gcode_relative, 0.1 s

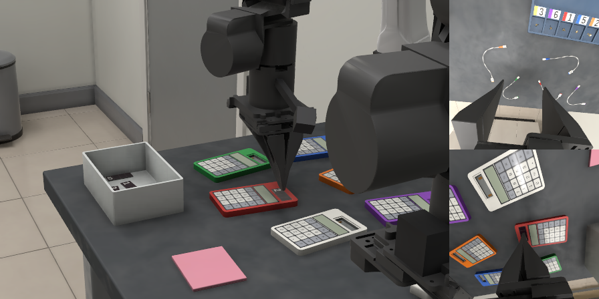R 348 -153 29, 0 0 -100, 100 -3 0, 0. L 400 292 112, -1 2 -100, -1 100 2, 75. Camera 744 605 434, -35 -85 -39, -93 38 1

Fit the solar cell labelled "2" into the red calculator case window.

T1 G91 G1 X-0.5 Y-0.2 Z6.1 A0.1 B-0.3 C0.1 S15.6
